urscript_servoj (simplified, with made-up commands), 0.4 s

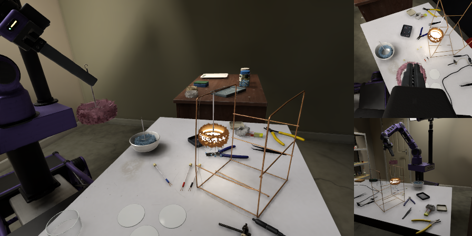R joints 72 31 76 113 17 49 -88, 465 79 307, 15 67 -73, 97 -22 0, 1. Torso joints 80. Camera 835 -99 365, -60 71 -38, 78 62 -7
servoj([1.2489, 0.5333, 1.3207, 1.9767, 0.2969, 0.8625, -1.5354])
rq_move(252)
set_torso([0.080])

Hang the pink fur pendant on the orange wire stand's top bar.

servoj([1.4357, 0.2337, 1.5139, 2.0865, 0.5869, 0.5782, -1.2536])
rq_move(255)
